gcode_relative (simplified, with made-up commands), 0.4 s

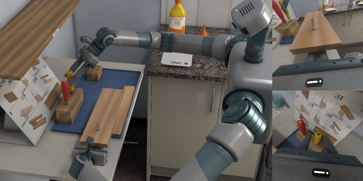R 825 -168 160, 60 38 -71, 54 -84 0, 54. L 610 103 31, 4 -91 -41, -100 -4 0, 18. Base. Camera 201 1258 1136, 18 -81 -56, -98 -21 0

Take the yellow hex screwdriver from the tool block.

T1 G91 G1 X0.2 Y0.4 Z-0.5 A0.0 B0.1 C0.0 S14.3
T2 G91 G1 X0.0 Y0.0 Z0.0 A0.0 B0.0 C0.0 S0.0
